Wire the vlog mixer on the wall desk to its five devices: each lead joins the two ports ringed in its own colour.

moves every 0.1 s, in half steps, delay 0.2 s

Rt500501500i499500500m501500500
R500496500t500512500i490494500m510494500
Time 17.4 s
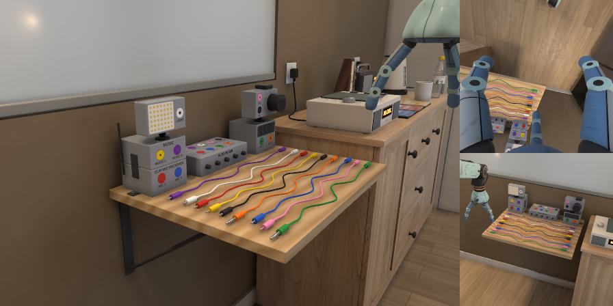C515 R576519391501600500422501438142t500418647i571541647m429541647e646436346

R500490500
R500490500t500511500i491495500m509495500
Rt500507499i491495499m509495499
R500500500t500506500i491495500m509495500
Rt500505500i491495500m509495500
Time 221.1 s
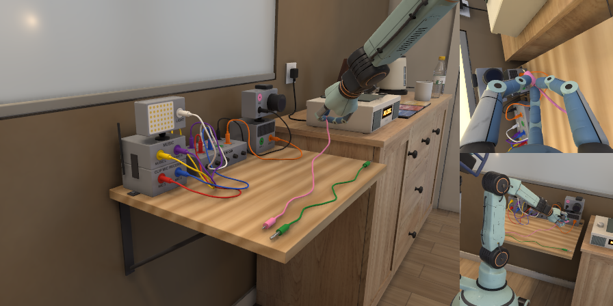C515 R568547522481562576494577436008t500482647i508502643m491502642e607461407

R439460533500444487500
R439464534499446484500
R442470533498448483500
R447480532498454483500
R454494530500466487500
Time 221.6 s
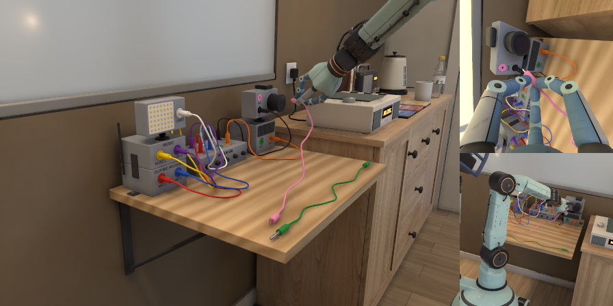C515 R551536530452566558535575444008t500482647i508502643m491502642e603463417

R457502530499476492500
R466504524500486497500
R477506517502494501500
R485502509502498501500
R494502505
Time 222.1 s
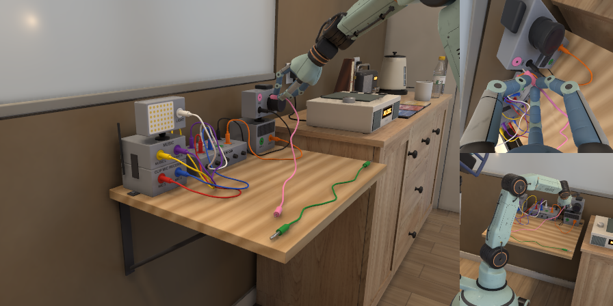C515 R538535537445573541558569456008t500482647i508502643m491502642e598468432

hold
hold
hold
hold
R496500505503498500500
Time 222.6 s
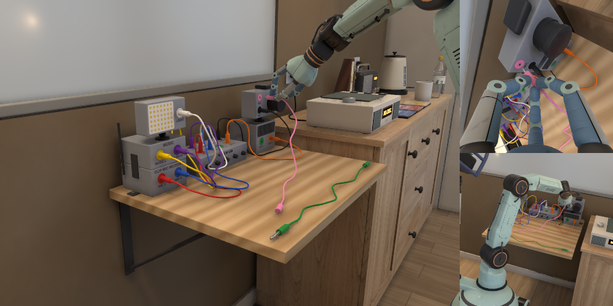C515 R536535539444572541558569457008t500482647i508502643m491502642e598469434

R493500509507498498500
R491500511
R491502508502500501500
R489506504499500502500
R490504503499500502500
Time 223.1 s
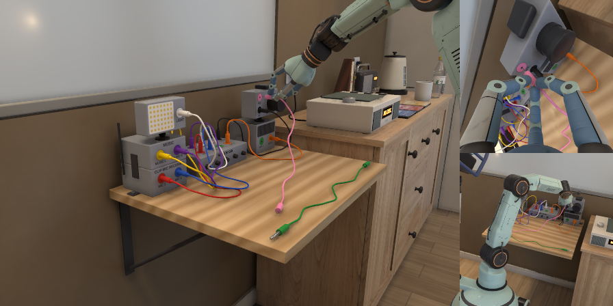C515 R535535541445571543559570460008t500482647i508502643m491502642e597469435

R491500505498500503500
R492496507
R491498508496500502500
R491500508
hold
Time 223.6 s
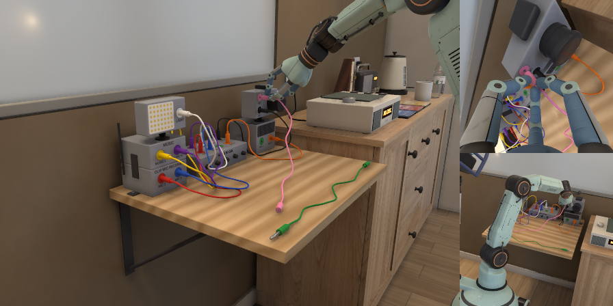C515 R532535542443571541558570459008t500482647i508503643m491503642e596471437

R496500502
hold
hold
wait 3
R494500505
R489498507
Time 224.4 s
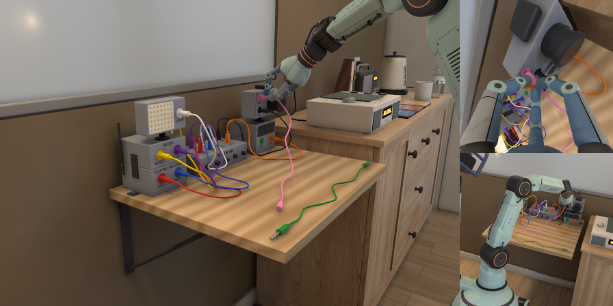C515 R532536542443571540558570458008t500482647i508503643m491503643e596471438

R488498509
R487498510m510495494
R484500511
R484502511i492494495
R486502512
